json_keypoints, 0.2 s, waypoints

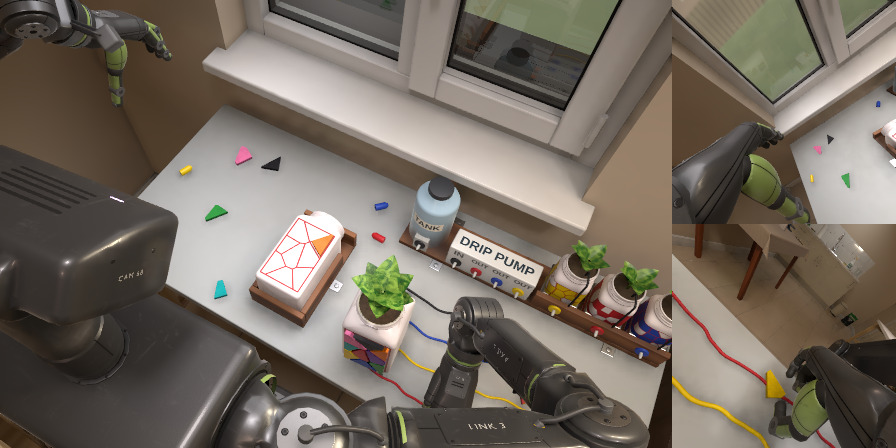R 267 -371 23, 0 1 -100, -99 -15 0, 22, tips 16 22 107, 17 73 107, 6 44 74, -10 40 66, -21 39 60. L 411 288 423, 0 0 -100, -100 0 0, 96, tips 15 12 123, 21 -106 124, 4 -106 125, -13 -107 122, -28 -104 102. Base. Camera -13 -288 1032, 45 24 -86, 46 -89 0
{"right": {"points": [266.5, -371.3, 143.3, 287.3, -367.5, 23.4, 246.2, -373.7, 23.3], "thumb": [16.2, 21.6, 106.7], "index": [16.8, 72.6, 107.2], "middle": [6.1, 43.7, 74.5], "ring": [-9.8, 40.4, 66.4], "little": [-21.4, 39.3, 59.9]}, "left": {"points": [411.5, 288.3, 542.5, 353.3, 288.1, 422.6, 469.3, 288.1, 422.4], "thumb": [15.1, 12.0, 123.1], "index": [21.1, -105.7, 124.2], "middle": [4.0, -106.2, 125.3], "ring": [-12.5, -106.9, 121.5], "little": [-28.1, -104.4, 102.2]}, "base": [0.0, 0.0, 0.000]}

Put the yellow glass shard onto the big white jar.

{"right": {"points": [266.6, -371.9, 138.4, 287.4, -368.1, 18.5, 246.2, -374.3, 18.4], "thumb": [16.3, 21.7, 105.9], "middle": [6.1, 43.7, 73.7], "ring": [-9.8, 40.4, 66.5], "little": [-21.0, 39.4, 60.2]}, "left": {"points": [411.8, 288.4, 542.5, 353.4, 288.1, 422.7, 469.4, 288.1, 422.3]}, "base": [0.1, 0.0, 0.000]}
